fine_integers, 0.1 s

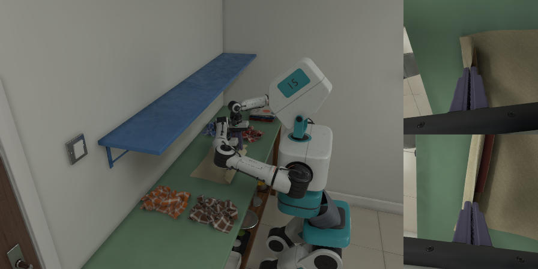R 418 -302 65, -15 0 -99, 99 0 -15, 2. L 418 -76 64, -15 0 -99, 99 0 -15, 2. Base. Camera -15 1346 999, 34 -83 -44, -93 -36 -4
41811,-30151,6484,-21428,-21423,1595,202,41808,-7647,6391,-21394,-21489,1572,202,0,0,0

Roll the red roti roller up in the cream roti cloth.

43462,-30136,5767,-21087,-21056,2349,415,43485,-7638,5684,-20978,-21091,2261,379,-4,-6,-1
